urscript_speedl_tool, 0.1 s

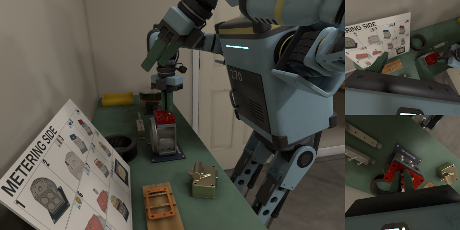R -25 260 788, 0 100 0, 83 0 -55, 9. L -38 59 507, -61 76 23, 36 0 93, 75. Base. Camera 1276, -1 35 94, 100 3 0

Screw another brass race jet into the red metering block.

speedl(in_tool([0.004, 0.003, 0.011, 0.00, 0.00, 0.00]), a=5) # right
rq_move(255) # right
speedl(in_tool([0.000, 0.000, 0.000, 0.00, 0.00, 0.00]), a=5) # left
rq_move(82) # left
set_base([0.000, 0.000, 0.00])
